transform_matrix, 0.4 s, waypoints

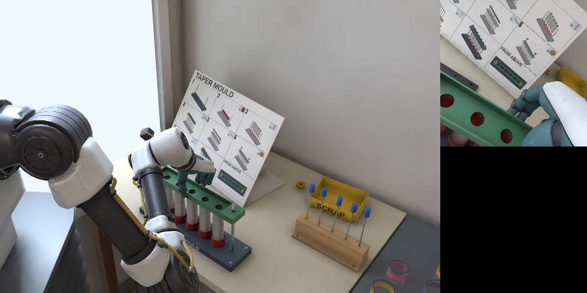R 368 -366 942, 2 9 -100, 78 -62 -4, 44, tips 15 17 125, 23 76 126, 5 76 125, -11 43 56, -22 42 51. Base. Camera -586 -458 1729, 83 2 -56, 3 -100 1
matrix: 0.625 0.780 0.021 0.368 0.776 -0.624 0.087 -0.366 0.081 -0.038 -0.996 0.942; gripper: 0.044; thumb: 0.015 0.017 0.125; index: 0.023 0.076 0.126; middle: 0.005 0.076 0.125; ring: -0.011 0.043 0.056; little: -0.022 0.042 0.051
base: 0.000 0.000 0.000

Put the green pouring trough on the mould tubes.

matrix: 0.626 0.780 0.021 0.368 0.776 -0.625 0.087 -0.366 0.081 -0.038 -0.996 0.940; gripper: 0.029; thumb: 0.018 0.046 0.117; index: 0.022 0.062 0.123; middle: 0.005 0.061 0.120; ring: -0.011 0.043 0.055
